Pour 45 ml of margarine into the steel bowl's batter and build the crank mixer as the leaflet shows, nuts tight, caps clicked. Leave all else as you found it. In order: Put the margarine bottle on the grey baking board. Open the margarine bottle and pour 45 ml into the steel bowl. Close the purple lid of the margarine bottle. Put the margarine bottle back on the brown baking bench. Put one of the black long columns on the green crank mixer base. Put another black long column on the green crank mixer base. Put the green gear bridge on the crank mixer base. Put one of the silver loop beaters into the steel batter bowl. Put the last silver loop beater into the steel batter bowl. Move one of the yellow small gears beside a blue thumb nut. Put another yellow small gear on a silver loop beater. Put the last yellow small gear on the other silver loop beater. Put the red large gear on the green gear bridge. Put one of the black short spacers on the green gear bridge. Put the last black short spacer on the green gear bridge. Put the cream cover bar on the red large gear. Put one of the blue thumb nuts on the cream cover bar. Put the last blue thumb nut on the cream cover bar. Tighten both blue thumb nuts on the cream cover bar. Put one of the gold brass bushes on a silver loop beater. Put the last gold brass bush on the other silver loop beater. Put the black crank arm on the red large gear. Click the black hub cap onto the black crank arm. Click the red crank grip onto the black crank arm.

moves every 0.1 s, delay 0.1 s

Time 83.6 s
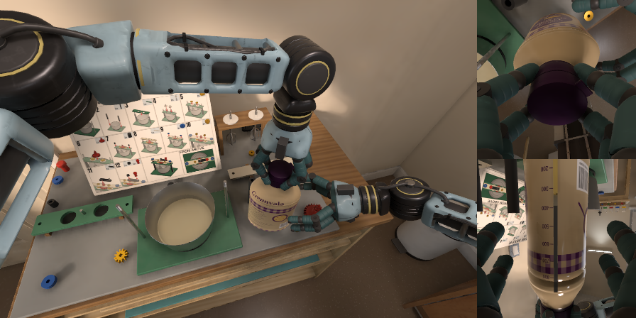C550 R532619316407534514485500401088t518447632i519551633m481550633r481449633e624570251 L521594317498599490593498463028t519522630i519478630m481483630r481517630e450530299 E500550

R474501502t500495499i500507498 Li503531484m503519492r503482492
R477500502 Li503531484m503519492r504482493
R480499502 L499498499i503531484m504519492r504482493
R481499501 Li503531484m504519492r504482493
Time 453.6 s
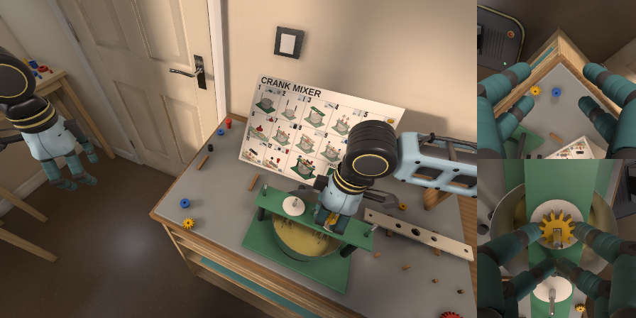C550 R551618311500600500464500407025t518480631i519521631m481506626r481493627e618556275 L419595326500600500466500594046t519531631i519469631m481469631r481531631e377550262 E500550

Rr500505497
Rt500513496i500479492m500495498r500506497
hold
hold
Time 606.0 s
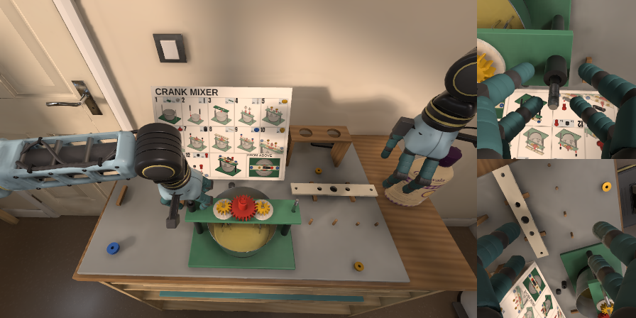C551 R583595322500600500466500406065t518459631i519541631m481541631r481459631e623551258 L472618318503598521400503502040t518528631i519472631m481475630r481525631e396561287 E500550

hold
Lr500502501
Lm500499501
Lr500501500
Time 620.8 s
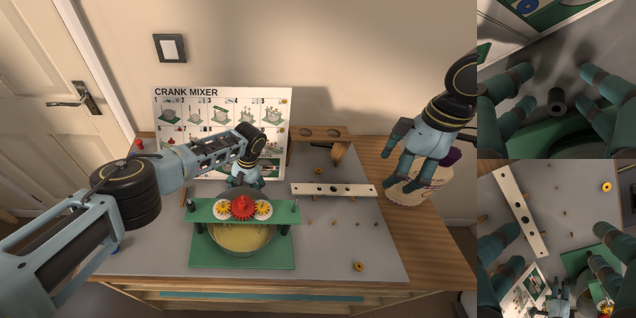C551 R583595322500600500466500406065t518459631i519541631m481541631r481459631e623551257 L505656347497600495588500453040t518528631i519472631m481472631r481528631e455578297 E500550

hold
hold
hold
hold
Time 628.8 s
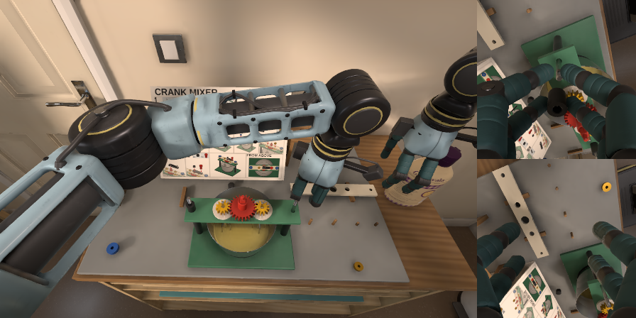C551 R582595322500600500466500406065t518459631i519541631m481541631r481459631e623551258 L535600311495600502456500410000t518508629i519494628m481486631r481516631e462554300 E500550

Lt500498499i500504498m500515494r500485494
Lt500505502i500494502m500505498r500495499
Lt500505502i500493503m500504499r500496499
Li500494502
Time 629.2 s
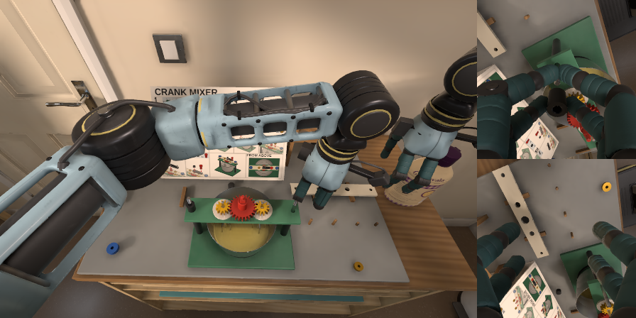C551 R582595322500600500466500406065t518459631i519541631m481541631r481459631e623551258 L536600310495600502453500412000t518509629i519493628m481486631r481516631e463554300 E500550

Lt500497498i500504498m500512495r500488495
Lt500491496i500513494m500519491r500481492
Lt500491496i500513494m500520491r500481491
Lr500481492
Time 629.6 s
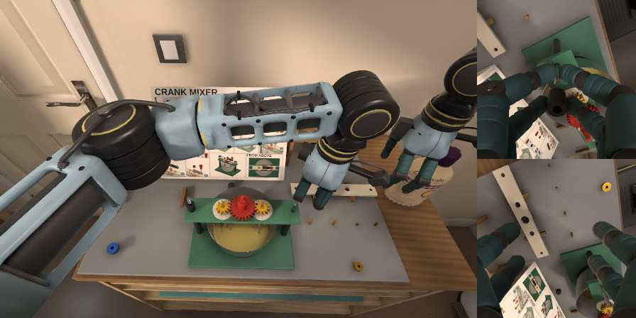C551 R582595322500600500466500406065t518459631i519541631m481541631r481459631e623551258 L536600310495600502453500412000t518507628i519495627m481486631r481516631e463554300 E500550

Lt500501501i500498501m500509497r500491497
Lt500505503i500493503m500504499r500496499
Lt500505502
Lt500502500i500498500m500508497r500493497
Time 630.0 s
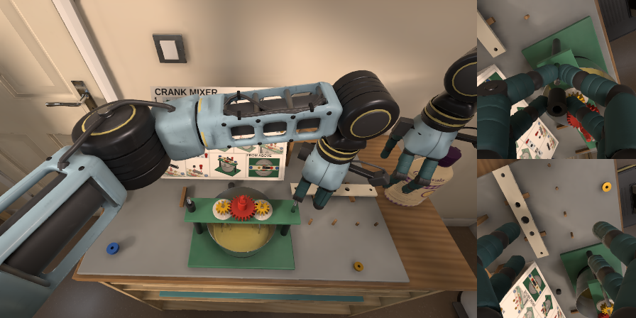C551 R582595322500600500466500406065t518459631i519541631m481541631r481459631e623551258 L536600310495600502453500412002t518510630i519492629m481485631r481516631e463554300 E500550

Lt500495497i500508496m500515493r500485494
Lt500490496i500514494m500520491r500480492
Lt500492497i500511495r500481492
Lt500497500i500504499m500515494r500485494
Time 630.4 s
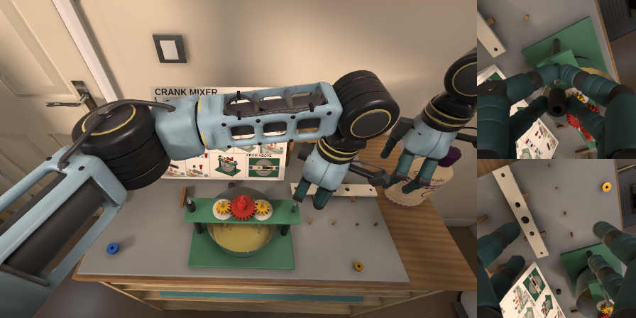C551 R582595322500600500466500406065t518459631i519541631m481541631r481459631e623551258 L536600310495600502453500412000t518507628i519495627m481486631r481515631e463554300 E500550

Lt500505502i500494502m500505498r500495498
Lt500505502i500493503m500504499r500496499
Li500494502
Lt500498499i500503499m500511496r500489496
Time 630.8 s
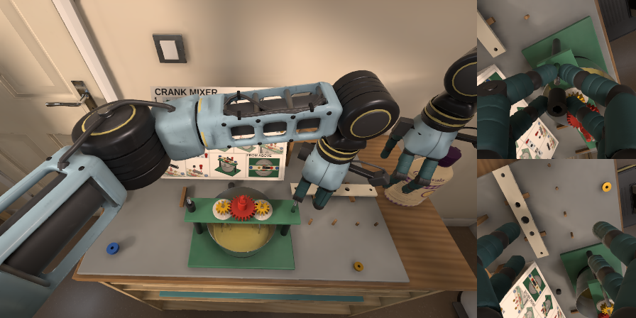C551 R582595322500600500466500406065t518459631i519541631m481541631r481459631e623551258 L536600310495600502453500412006t518512630i519490629m481485631r481517631e463554300 E500550

Lt500491496i500512494m500519492r500481492
Lt500491496i500514494m500520491r500480492
Li500509495m500519491r500481492
Lt500499500i500501500m500512495r500488496
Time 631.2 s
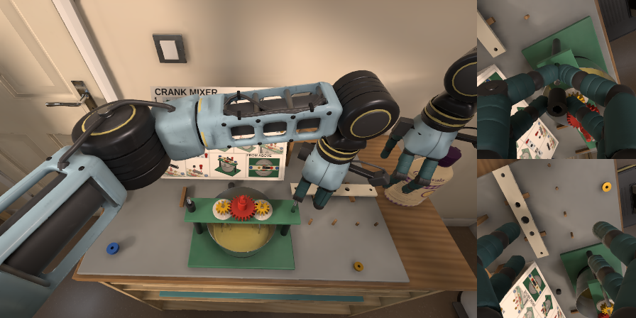C551 R582595322500600500466500406065t518459631i519541631m481541631r481459631e623551258 L536600310495600502453500412000t518507628i519495627m481486631r481515631e463554300 E500550

Lt500505502i500493503m500504499r500496499
Lt500505502
Lt500503501i500497501m500507498r500493498
Lt500495498i500507497m500515494r500486494
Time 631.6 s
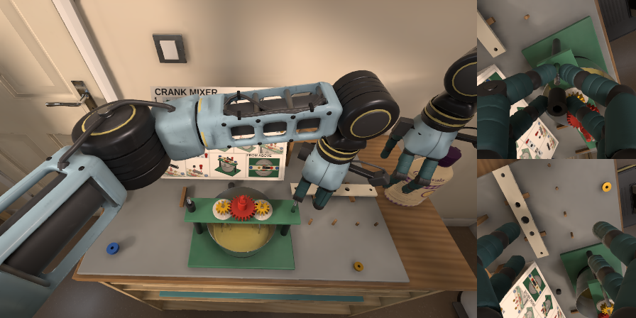C551 R582595322500600500466500406065t518459631i519541631m481541631r481459631e623551258 L536600310495600502453500412005t518511630i519490629m481485631r481516631e463554300 E500550

Lt500491495i500514493m500520490r500480491
Lt500492496i500512494
Lt500497499i500505498m500516493r500484494
Lt500504502i500495502m500506498r500494498
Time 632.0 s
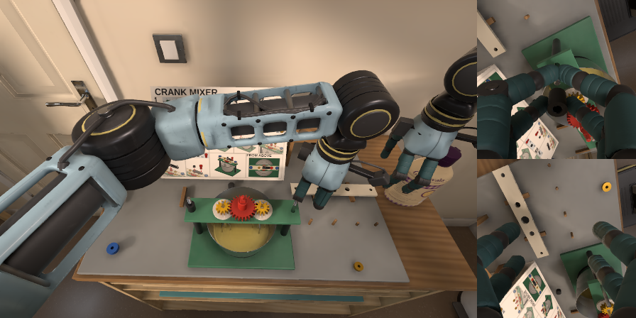C551 R582595322500600500466500406065t518459631i519541631m481541631r481459631e623551258 L536600310495600502453500412000t518507628i519495627m481487631r481516631e463554300 E500550

Lt500505502i500493502m500504498r500496498
hold
Lt500499499i500501499m500510496r500490496
Lt500492497i500511496m500517493r500483493
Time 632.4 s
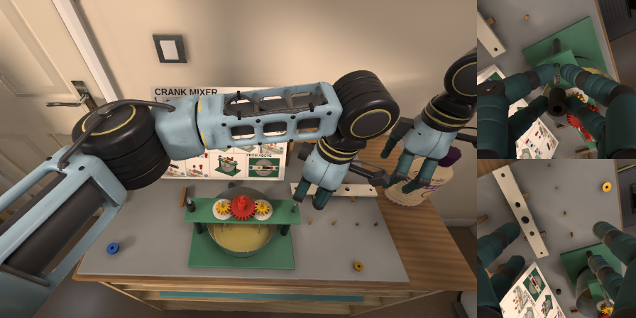C551 R582595322500600500466500406065t518459631i519541631m481541631r481459631e623551258 L536600310495600502453500412006t518512630i519490629m481486631r481517631e463554300 E500550

Lt500491496i500513494m500519491r500480492
hold
Lt500499500i500501499m500512495r500488495
Lt500506502i500493503m500504499r500496499
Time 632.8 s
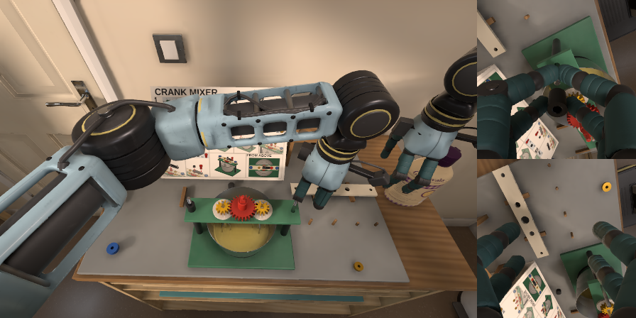C551 R582595322500600500466500406065t518459631i519541631m481541631r481459631e623551258 L536600310495600502453500412000t518507628i519495627m481486631r481516630e463554300 E500550

hold
Lt500504502i500495502r500495499
L498502499t500496499i500505498m500513495r500487496
L498508499t500490496i500514494m500520491r500480492
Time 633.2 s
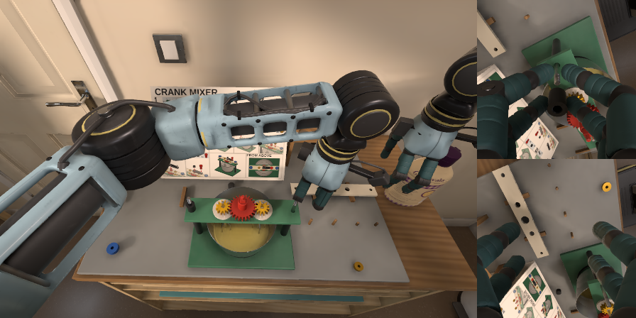C551 R582595322500600500466500406065t518459631i519541631m481541631r481459631e623551258 L536600310495600502453500412005t518511630i519490629m481486631r481516631e463554300 E500550

L499514498i500513494
L499514498t500495498i500508496m500518492r500482492
L499511498t500503501i500497501m500508497r500492497
L499508499t500505502i500493503m500504499r500496499
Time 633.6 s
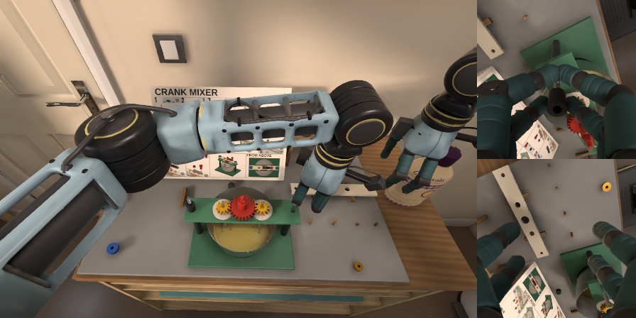C551 R582595322500600500466500406065t518459631i519541631m481541631r481459631e623551258 L536605310495600502453500412000t518508628i519495627m481486631r481516631e462556300 E500550

L499507499
Lt501500500i500499500m500509497r500491497
Lt500493497i500510495m500517492r500484493
Lt500491496i500513493m500520490r500480491
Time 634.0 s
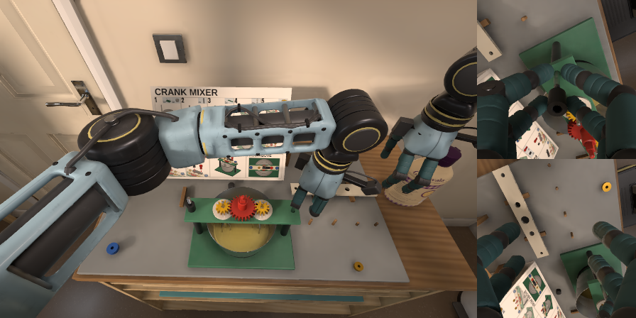C551 R582595322500600500466500406065t518459631i519541631m481541631r481459631e623551258 L536607310495600502453500412004t519511629i519491629m481486631r481516631e462557300 E500550

Li500511495m500519491
Lt500499500i500502500m500513495r500487495
Lt500505502i500493503m500504499r500496499
Lt500505502
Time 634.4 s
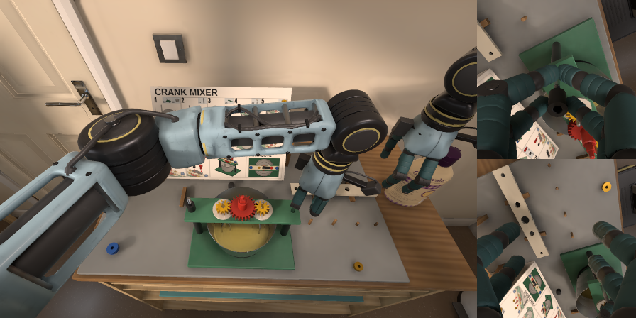C551 R582595322500600500466500406065t518459631i519541631m481541631r481459631e623551258 L536607310495600502453500412000t519508628i519495627m481486631r481516631e462557300 E500550

Lt500503501i500496501m500506498r500494498
Lt500496498i500506497m500514494r500486494
L498501499t500490496i500514494m500520491r500480491
L498509499i500512494
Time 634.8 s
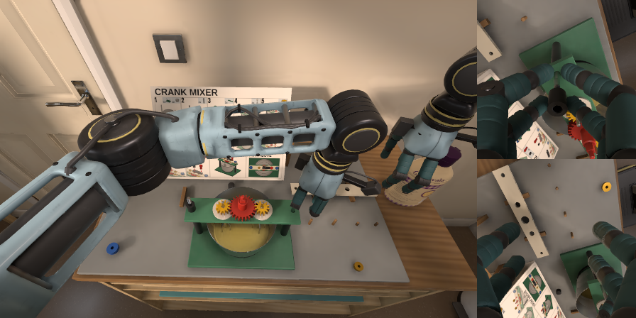C551 R582595322500600500466500406065t518459631i519541631m481541631r481459631e623551258 L536607310495600502453500412000t519508628i519495627m481486631r481516631e462557300 E500550

L498518499t500495498i500508496m500519491
L499523499t500502501i500499501m500510496r500490497e500508499
L499521499t500506502i500493503m500504499r500496499
L499514498
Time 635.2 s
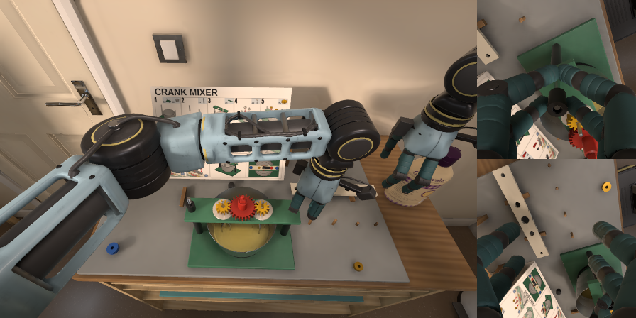C551 R582595322500600500466500406065t518459631i519541631m481541631r481459631e623551258 L536614310495600502453500412000t519509629i519493628m481486631r481516631e462560300 E500550

Lt500501500i500497500m500507497r500492497
Lt500494498i500507496m500515493r500485494
Lt500491496i500513493m500520490r500480491
Lt500492497i500512495m500519491
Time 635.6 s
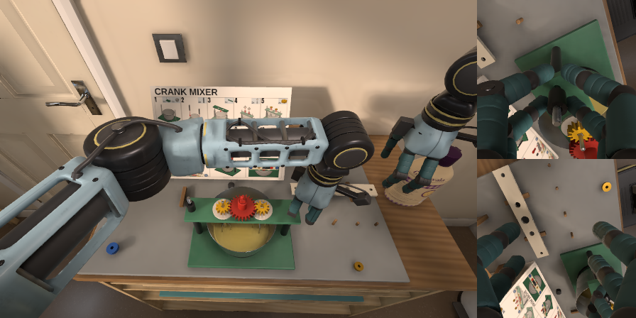C551 R582595322500600500466500406065t518459631i519541631m481541631r481459631e623551258 L536616310495600502453500412000t519507628i519495627m481486631r481516631e462560300 E500550

Lt500495498i500508497
Lt500502501i500497502m500509497r500491497
Lt500506502i500492503m500504499r500496499
hold
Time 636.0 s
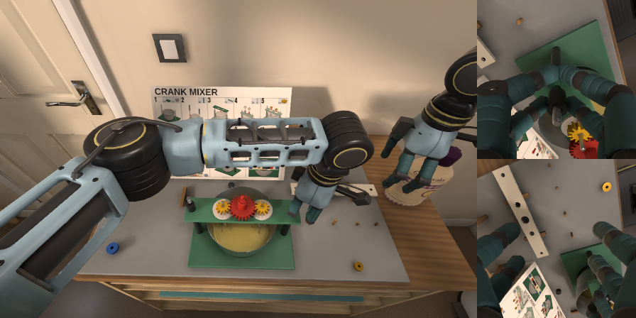C551 R582595322500600500466500406065t518459631i519541631m481541631r481459631e623551258 L536616310495600502453500412000t519509629i519493628m481486631r481516631e462560300 E500550

L499500499t500501500i500498500m500508497r500492497
L499502499t500494497i500508496m500515493r500485494
L499504499t500490496i500514494m500520491r500480492
L499505499m500519491r500481492
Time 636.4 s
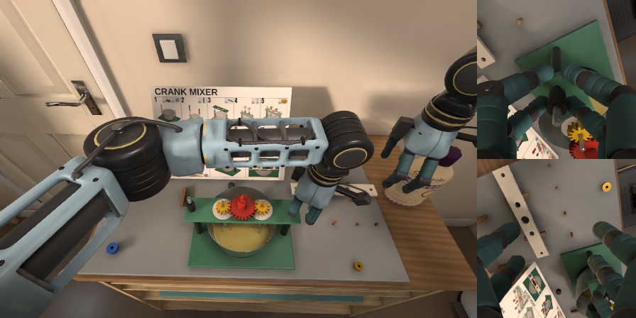C551 R582595322500600500466500406065t518459631i519541631m481541631r481459631e623551258 L536616310495600502453500412000t519508628i519493627m481486631r481516631e462561299 E500550

L499505499t500497500i500504499m500515494r500485494
L499504499500500499500t500505502i500494502m500505498r500495498
L499503499t500506502i500493503m500504499r500496499
L499502499t500504501i500494502
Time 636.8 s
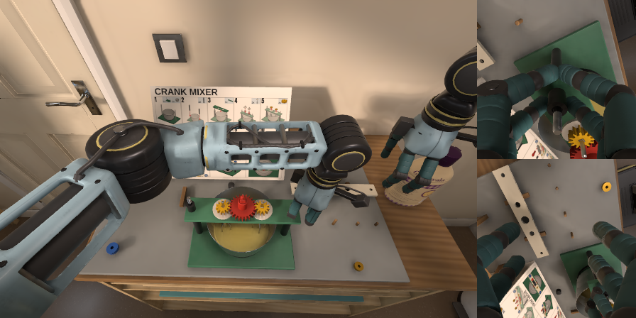C551 R582595322500600500466500406065t518459631i519541631m481541631r481459631e623551258 L536618310496600502453500412000t519509629i519493628m481486631r481516631e462562299 E500550

Lt500497499i500503499m500511496r500489496
Lt500491496i500512494m500519491r500481492
Lt500491496i500514494m500520491r500480491
Li500509496
